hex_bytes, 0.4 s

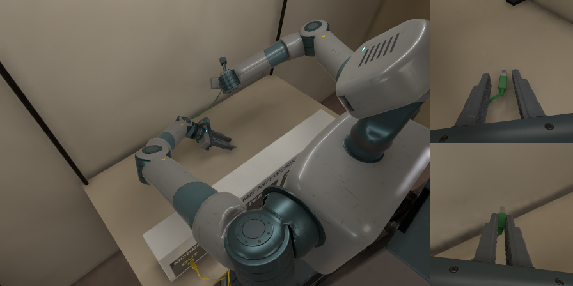R 35 814 1008, -8 67 74, 100 0 10, 12. L 66 966 771, 79 60 14, 17 0 -98, 36. Base. Camera 997, 0 78 63, 100 0 0

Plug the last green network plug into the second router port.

800800800800800800FFF79A806847800800800B8E800800800
